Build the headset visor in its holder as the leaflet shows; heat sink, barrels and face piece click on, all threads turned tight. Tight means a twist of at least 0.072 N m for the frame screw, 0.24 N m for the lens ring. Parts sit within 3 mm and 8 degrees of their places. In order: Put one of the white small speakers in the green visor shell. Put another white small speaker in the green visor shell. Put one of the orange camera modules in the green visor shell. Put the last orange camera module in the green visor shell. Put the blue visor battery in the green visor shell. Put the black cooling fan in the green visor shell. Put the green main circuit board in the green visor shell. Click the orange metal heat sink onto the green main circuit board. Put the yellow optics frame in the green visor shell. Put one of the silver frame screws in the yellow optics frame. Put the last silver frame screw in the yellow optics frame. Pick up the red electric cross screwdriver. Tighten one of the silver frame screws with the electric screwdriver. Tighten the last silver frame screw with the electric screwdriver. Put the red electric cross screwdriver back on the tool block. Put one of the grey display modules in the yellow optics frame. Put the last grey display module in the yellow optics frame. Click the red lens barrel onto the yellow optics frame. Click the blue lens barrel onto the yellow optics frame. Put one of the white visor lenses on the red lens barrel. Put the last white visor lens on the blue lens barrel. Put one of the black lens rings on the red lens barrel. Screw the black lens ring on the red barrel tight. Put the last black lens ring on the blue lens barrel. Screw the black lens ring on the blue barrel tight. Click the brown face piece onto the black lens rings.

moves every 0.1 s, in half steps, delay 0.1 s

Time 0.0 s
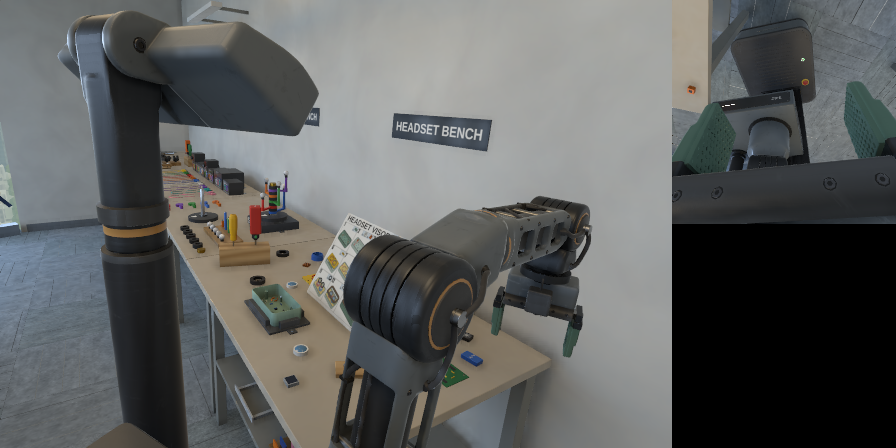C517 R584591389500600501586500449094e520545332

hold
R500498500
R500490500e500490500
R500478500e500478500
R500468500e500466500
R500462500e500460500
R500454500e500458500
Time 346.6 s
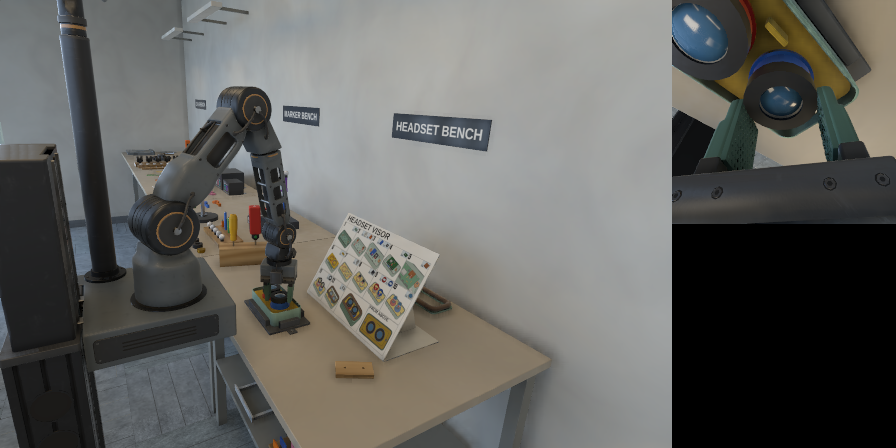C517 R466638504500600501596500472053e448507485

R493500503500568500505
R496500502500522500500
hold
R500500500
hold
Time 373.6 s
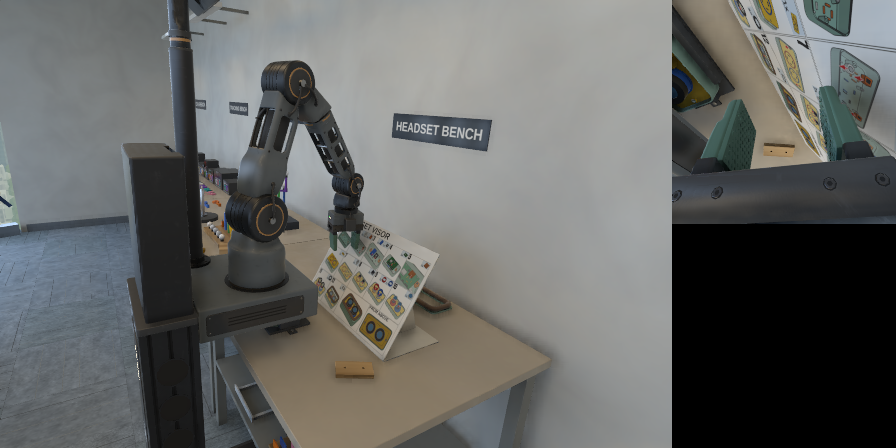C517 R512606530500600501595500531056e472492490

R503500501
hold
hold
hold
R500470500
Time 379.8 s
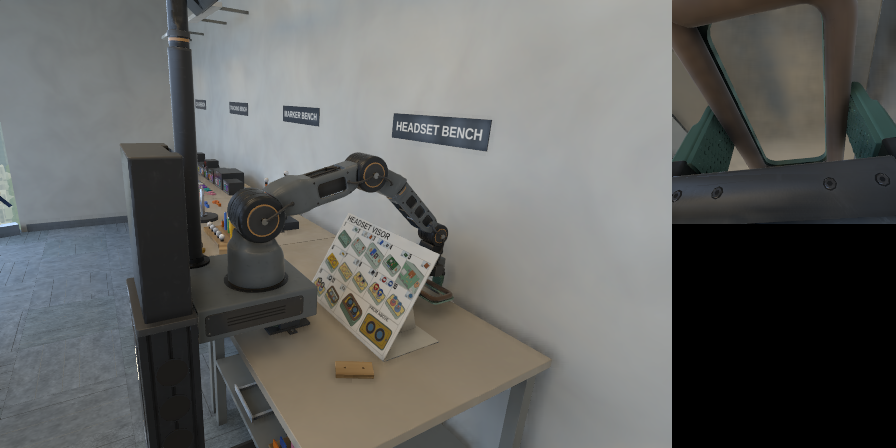C517 R582640544500600501586500551091e521539510

R500392500
R500392500
R500392500
R499394498
R500392500
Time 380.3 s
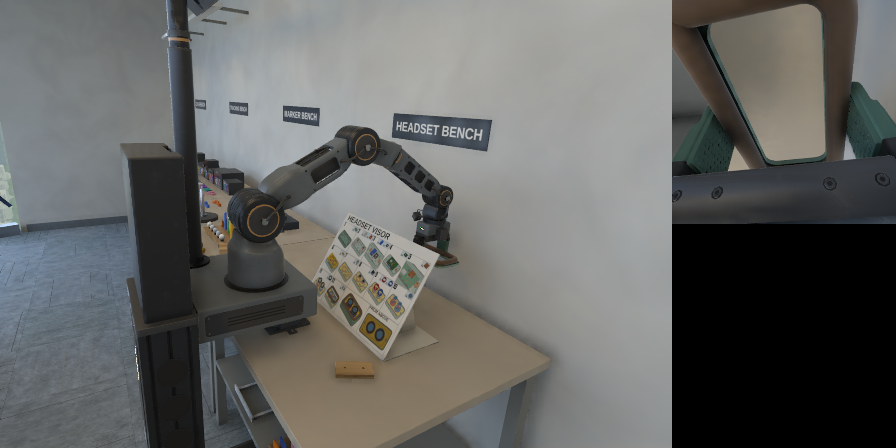C517 R582610544500600501586500551091e514523506

R500392500
R500398500
R500420500
R500444500
R500470500
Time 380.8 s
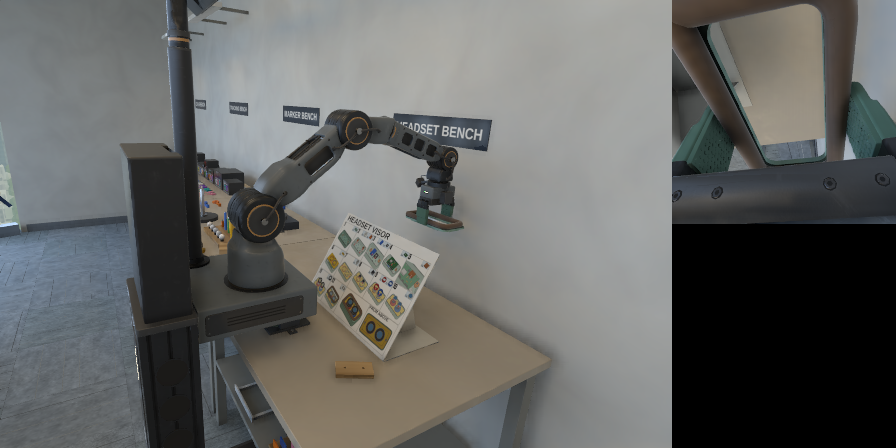C517 R582584544500600501586500551091e509516503

hold
hold
hold
hold
B499500500
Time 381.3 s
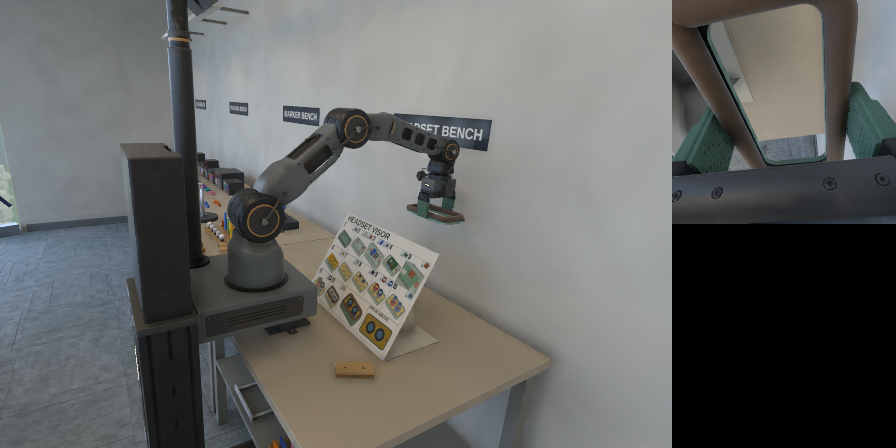C517 R582582544499600501586500551091e509516503

B492500500
R500500500 B480500500
B466500500
B455500500
B446500499
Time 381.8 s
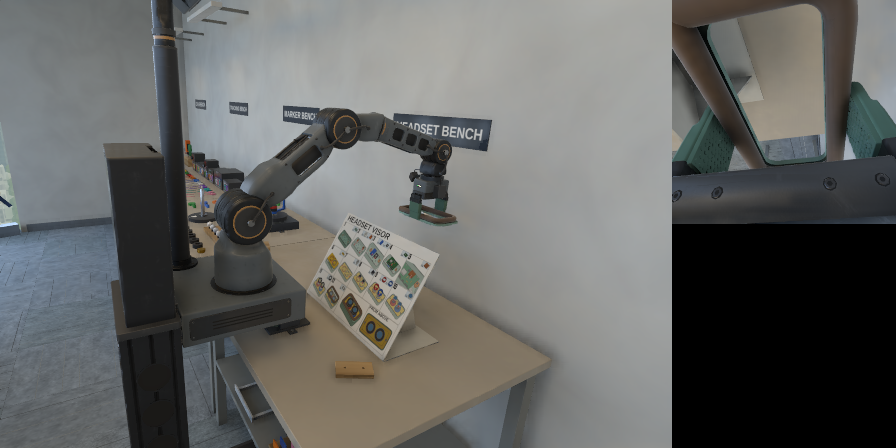C517 R573582539499600501586500551091e502517499

B442500499
B442500499
B446500499
B453500499
B463500500
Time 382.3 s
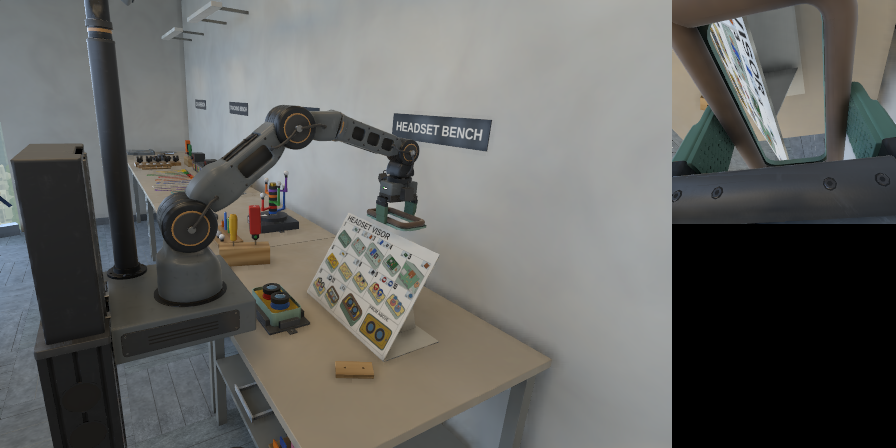C517 R546582523500600501586500551091e475516484

B476500500
hold
hold
hold
hold
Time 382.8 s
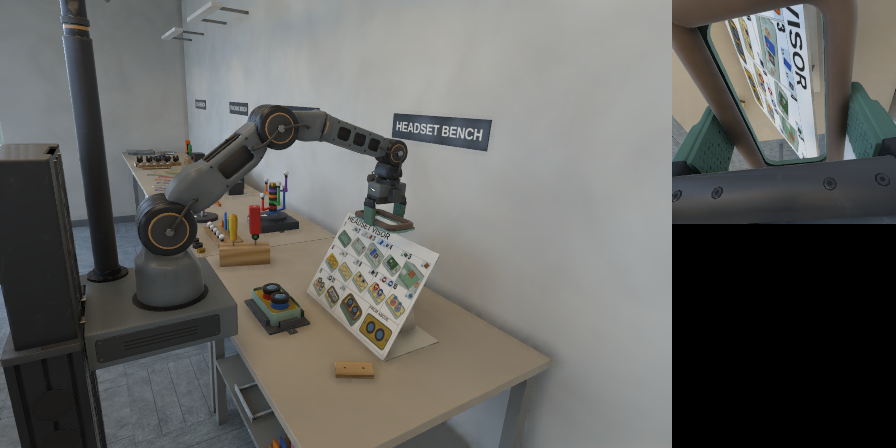C517 R539582519499600501586500551091e466516478

hold
hold
hold
hold
R486490498
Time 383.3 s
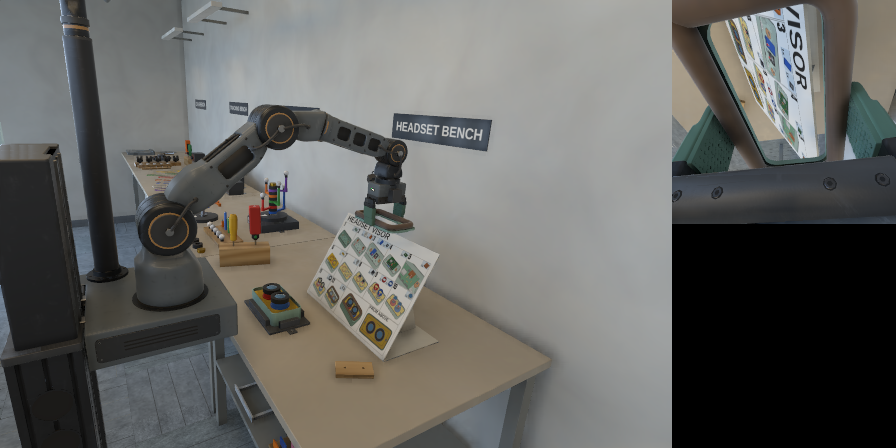C517 R539582518499600501586500551091e466516478

R468486497
R437510497
R412546495498500501500
R400562494
R397564493
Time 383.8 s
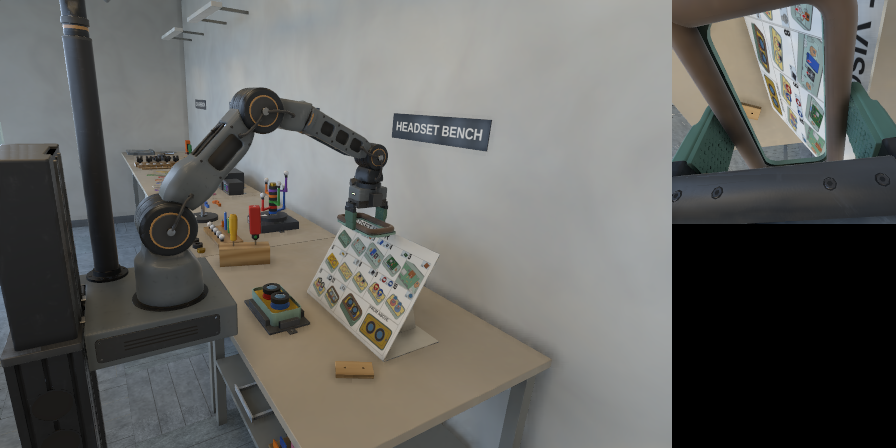C517 R521589517500600500586500551091e454506475

R397564493
R399564492499500503500
R400564494
R398564495
R397564493498500501500
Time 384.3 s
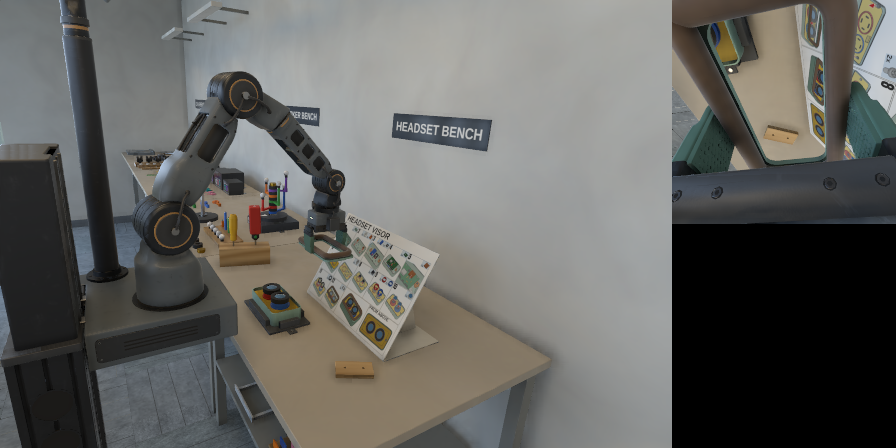C517 R493607516499600500586501551091e444500475

R397564493
R400564494499498503500
R404564494
R424566494498500501500
R449568495
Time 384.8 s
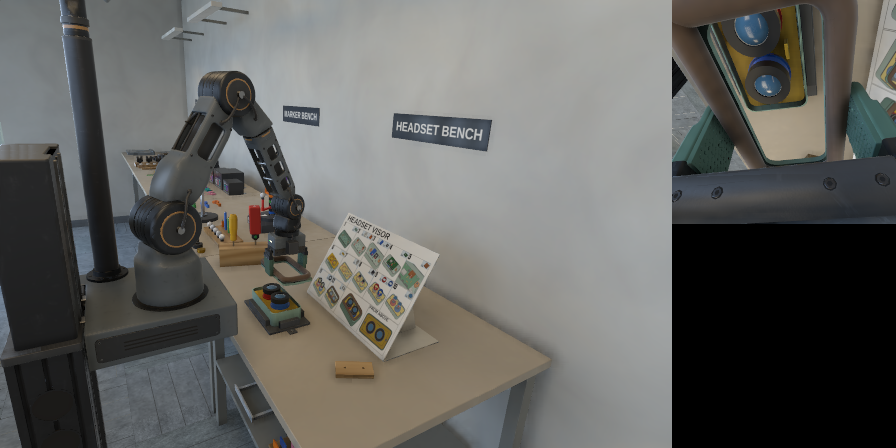C517 R468623514498600498586502551091e440500480

R475560498
R492546502
R498524501
hold
hold
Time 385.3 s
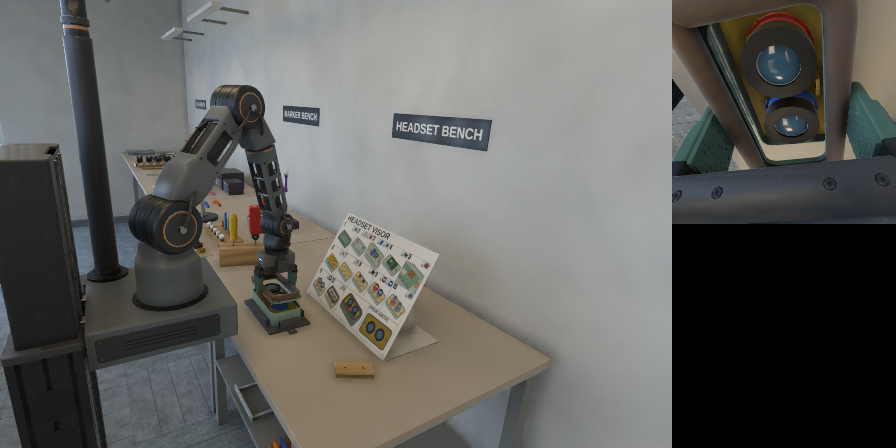C517 R463635514498600498586503551091e444507489

hold
hold
R503510501
R501520502501500502500
R501524502
R500522500
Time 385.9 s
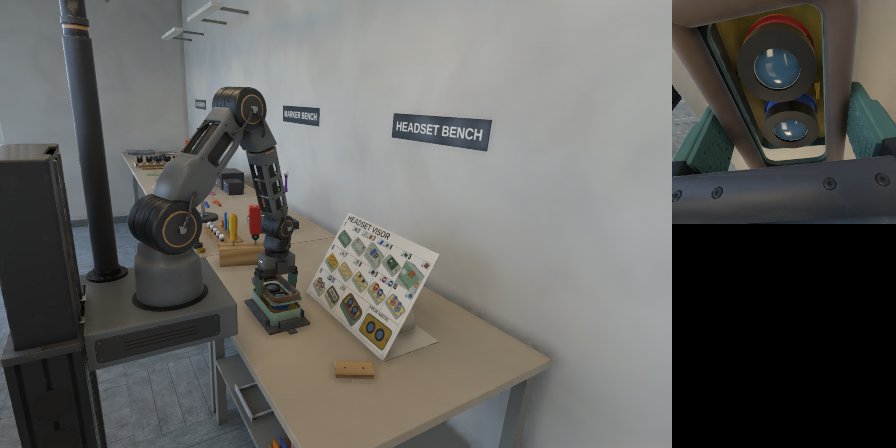C517 R463637514498600498586503551091e445508490

R500516500
R500508500
R499504503
R500502504
R502502504502502499500
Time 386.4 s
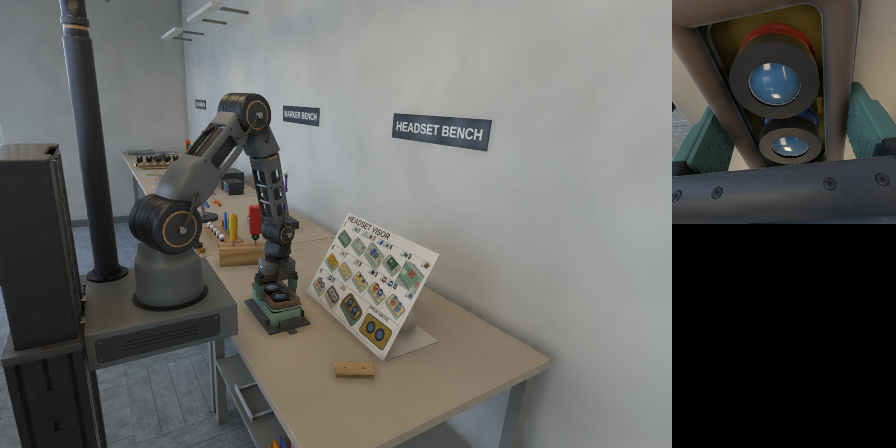C517 R463641514498600498586503551091e447511493

R500502500503500496500
R499502498503500496500
R499504498504500498500
hold
hold
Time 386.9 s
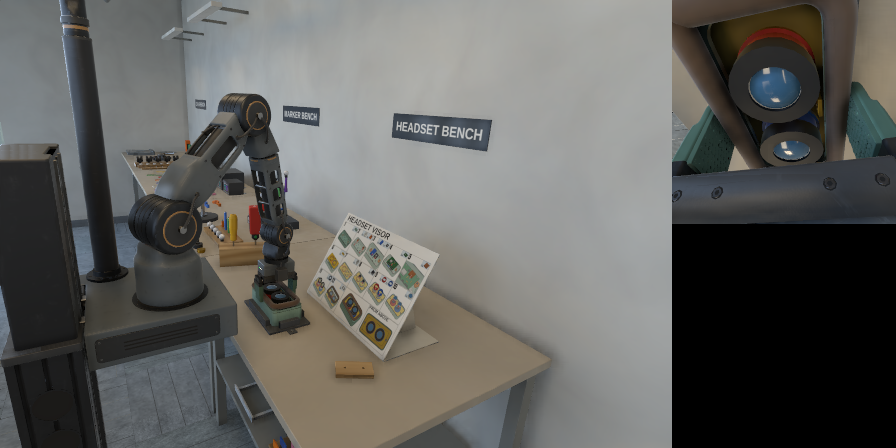C517 R463642514499600501586500551091e447511493

hold
R500506500
R500512500
R500516500
R500522500
R500526500
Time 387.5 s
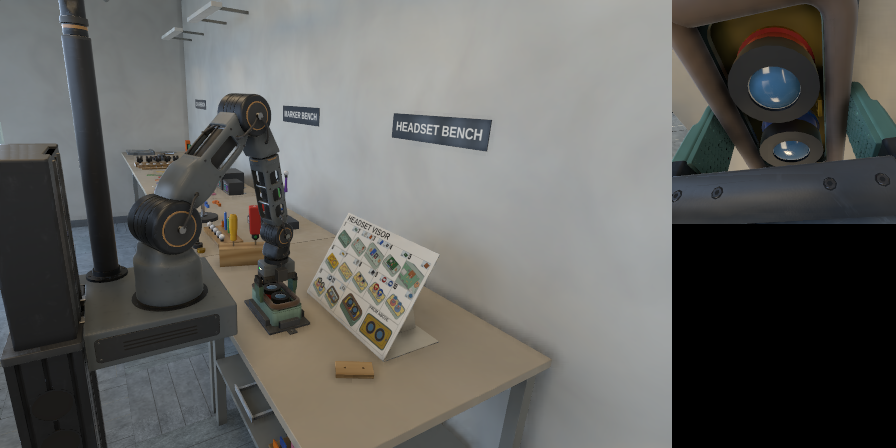C517 R463642514499600500586500551091e447511493

R500530500
hold
hold
R499522498
R499516498
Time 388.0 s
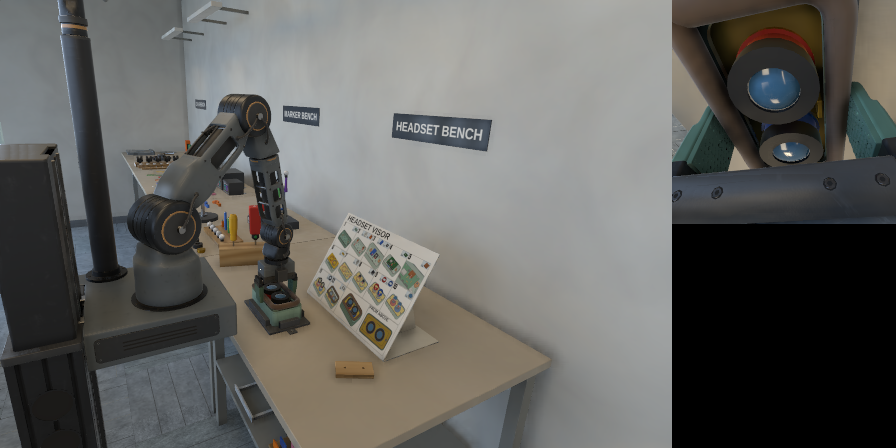C517 R463642514499600500586500551091e447511493

R499510498
R499508498
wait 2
R499502498
R499498498
R500496500
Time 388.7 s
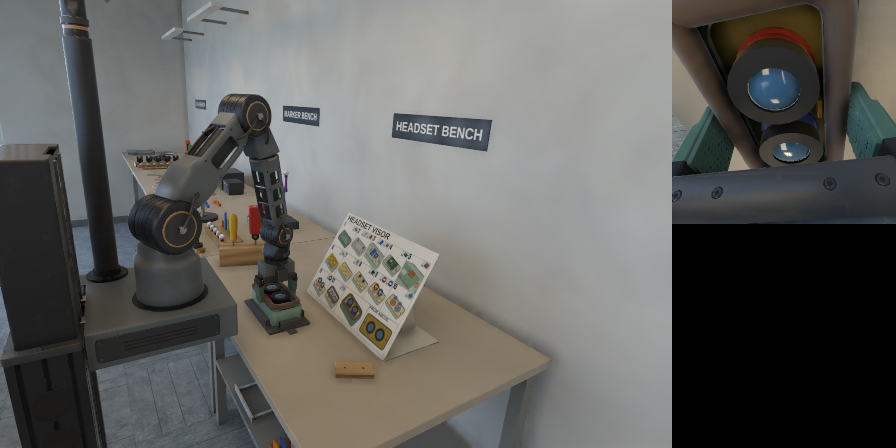C517 R463642514499600500586500551091e447511493

R500494500
hold
hold
hold
R500500500
R500502500500500500510
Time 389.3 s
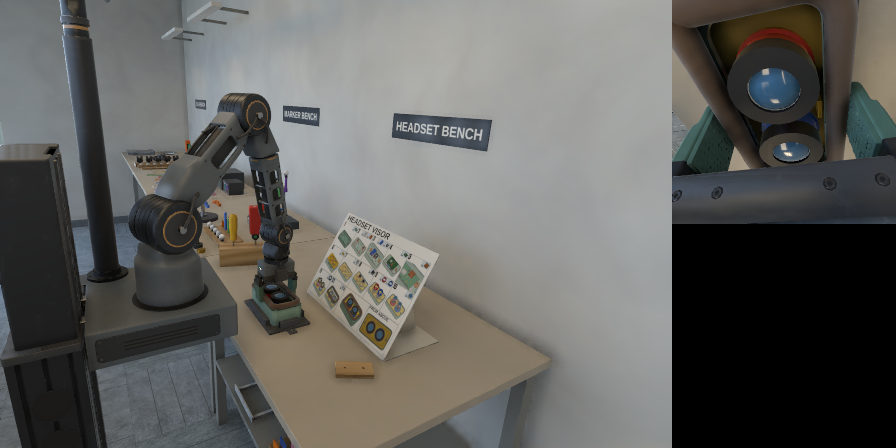C517 R463642514499600501586500551091e447511493

R500502500
hold
hold
hold
hold
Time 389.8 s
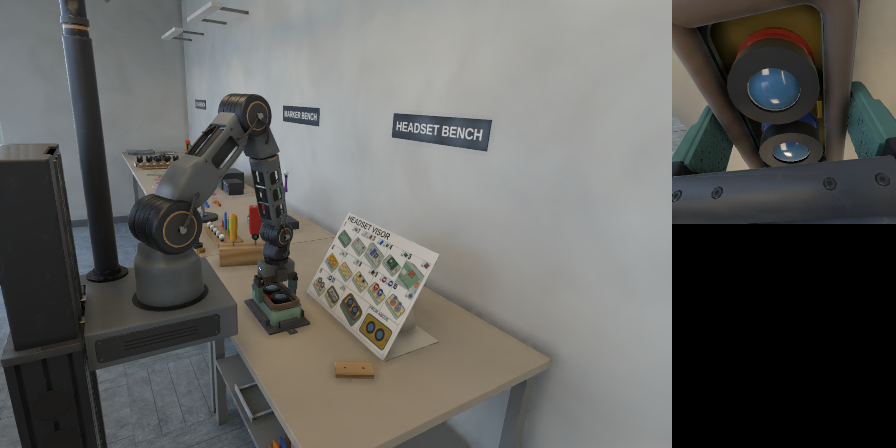C517 R463642514499600501586500551094e447511493

hold
R500482500
R500460500
R500440500
R499426498
R502408499
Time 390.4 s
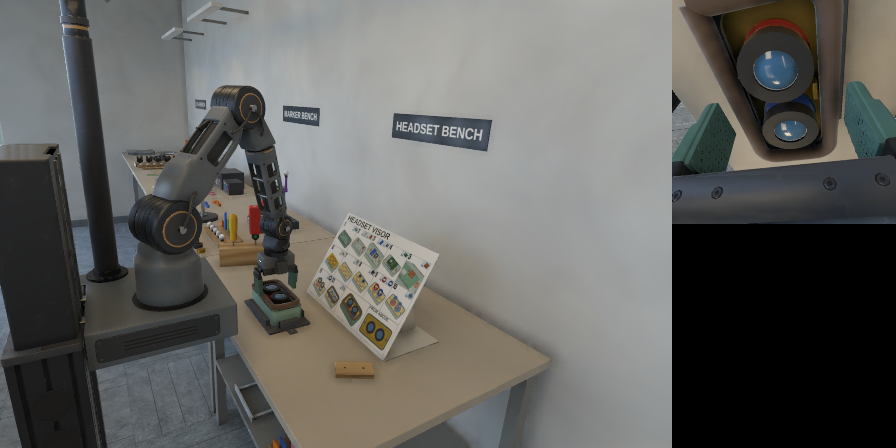C517 R463632514500600501586500551094e441503485

R502398499
R499412498
R499438498
R501468502
hold
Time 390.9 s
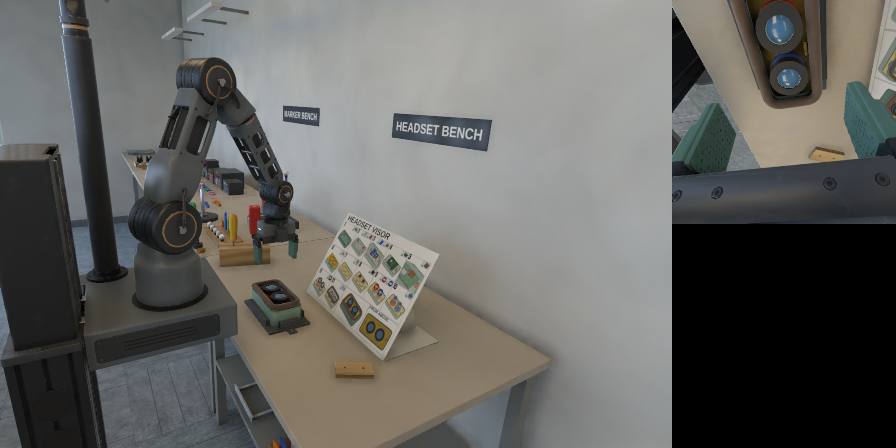C517 R463610514500600501586500551094e430494471

hold
hold
hold
hold
hold
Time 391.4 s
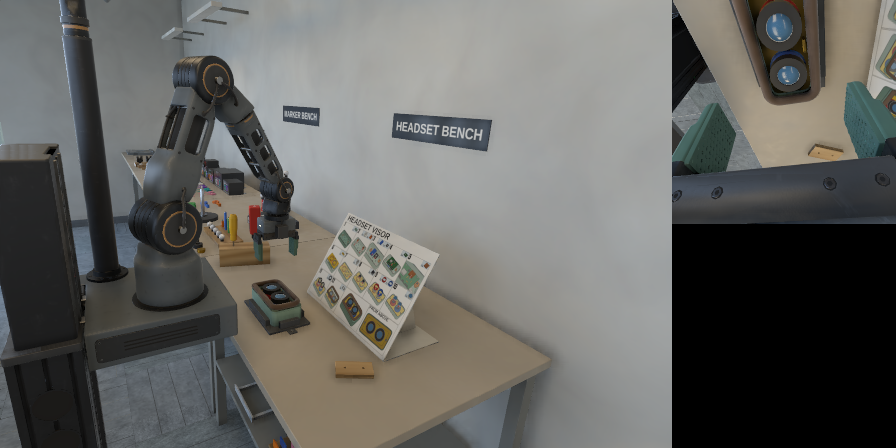C517 R463609514499600501586500551094e430494471

hold
hold
hold
hold
hold
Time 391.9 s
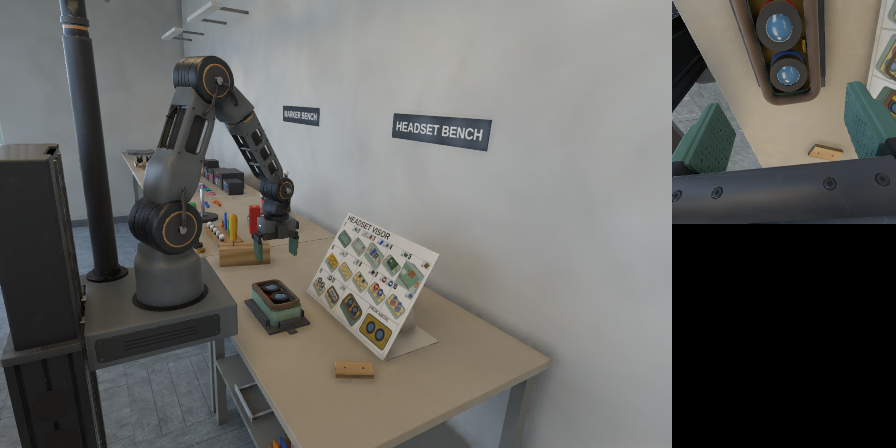C517 R463610514499600501586500551094e430494471

done
